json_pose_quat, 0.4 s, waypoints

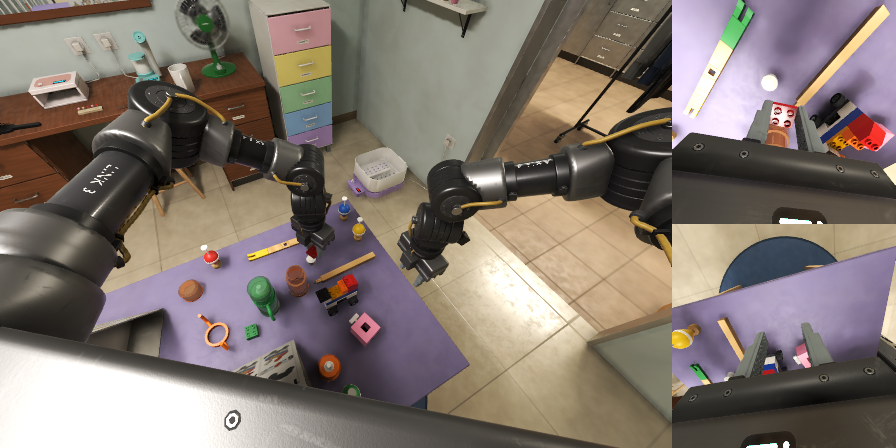R 450 -127 151, 0 1 -100, -81 -59 0, 46. L 502 135 116, 0 0 -100, -49 -87 0, 31. Base. Camera 124 12 750, 60 10 -80, 16 -99 0
{"right": {"position": [0.450, -0.127, 0.151], "rotation": [0.003, -0.891, 0.454, 0.004], "gripper": 0.046}, "left": {"position": [0.502, 0.135, 0.116], "rotation": [0.000, 0.968, -0.252, -0.002], "gripper": 0.031}, "base": [0.000, 0.000, 0.000]}

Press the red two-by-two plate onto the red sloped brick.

{"right": {"position": [0.453, -0.154, 0.148], "rotation": [-0.001, -0.889, 0.457, 0.001]}, "left": {"position": [0.457, 0.057, 0.152], "rotation": [-0.001, 0.923, -0.384, -0.002], "gripper": 0.001}, "base": [0.000, 0.000, -0.001]}
